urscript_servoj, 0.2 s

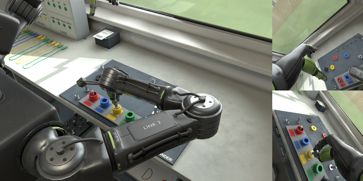R joints 92 32 -96 126 52 -67 68, 405 -3 93, 3 3 -100, 82 58 4, 2, tips 15 37 124, 24 52 125, 6 56 125, -10 43 56, -22 42 51. L joints 111 19 -56 83 70 -116 55, 490 85 425, 0 0 -100, -100 0 0, 96, tips 15 12 123, 21 -106 124, 4 -106 125, -13 -107 122, -28 -104 102. Torso joints 396. Base. Camera -62 -485 709, 59 48 -65, 61 -79 -2
servoj([1.5974, 0.5664, -1.6737, 2.2033, 0.9040, -1.1620, 1.1857]) # right
rq_move(250) # right
set_thumb([0.015, 0.037, 0.124]) # right
set_index([0.024, 0.052, 0.125]) # right
set_middle([0.006, 0.056, 0.125]) # right
set_ring([-0.010, 0.043, 0.056]) # right
set_little([-0.022, 0.042, 0.051]) # right
servoj([1.9387, 0.3359, -0.9755, 1.4562, 1.2198, -2.0175, 0.9585]) # left
rq_move(0) # left
set_thumb([0.015, 0.012, 0.123]) # left
set_index([0.021, -0.106, 0.124]) # left
set_middle([0.004, -0.106, 0.125]) # left
set_ring([-0.013, -0.107, 0.122]) # left
set_little([-0.028, -0.104, 0.102]) # left
set_torso([0.396])
set_base([0.000, 0.000, 0.0000])

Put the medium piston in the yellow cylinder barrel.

servoj([1.5828, 0.5663, -1.6810, 2.2027, 0.8837, -1.1579, 1.1901]) # right
rq_move(255) # right
set_thumb([0.016, 0.046, 0.121]) # right
set_index([0.023, 0.048, 0.123]) # right
set_middle([0.006, 0.050, 0.122]) # right
set_little([-0.021, 0.042, 0.051]) # right
set_base([0.000, 0.000, -0.0002])
